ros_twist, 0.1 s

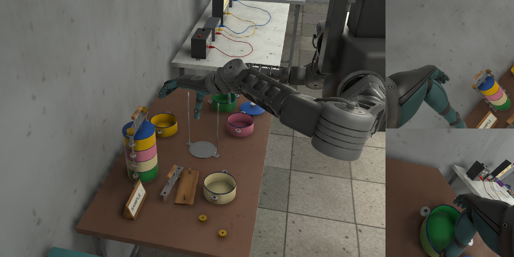R 423 -584 63, 0 1 -100, 42 -91 -1, 96, tips 15 -31 112, 21 124 112, 4 124 113, -13 125 109. L 550 158 475, 41 -8 -91, -82 40 -41, 96, tips 15 12 123, 21 -106 124, 4 -106 125, -13 -107 122. Base. Camera 430 1193 1125, 7 -81 -58, -100 -8 -1

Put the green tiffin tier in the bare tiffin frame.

right_twist: {linear: {x: 0.002, y: -0.001, z: -0.035}, angular: {x: 0.00, y: 0.00, z: 0.00}}
right_gripper: {position: 0.096}
right_thumb: {thumb_x: 0.000, thumb_y: 0.000, thumb_z: 0.000}
right_index: {index_x: 0.000, index_y: 0.000, index_z: 0.000}
right_middle: {middle_x: 0.000, middle_y: 0.000, middle_z: 0.000}
right_ring: {ring_x: 0.000, ring_y: 0.000, ring_z: 0.000}
left_twist: {linear: {x: 0.000, y: 0.000, z: 0.000}, angular: {x: 0.00, y: 0.00, z: 0.00}}
left_gripper: {position: 0.096}
left_thumb: {thumb_x: 0.000, thumb_y: 0.000, thumb_z: 0.000}
left_index: {index_x: 0.000, index_y: 0.000, index_z: 0.000}
left_middle: {middle_x: 0.000, middle_y: 0.000, middle_z: 0.000}
left_ring: {ring_x: 0.000, ring_y: 0.000, ring_z: 0.000}
cmd_vel: {linear: {x: 0.000, y: 0.000}, angular: {z: 0.00}}
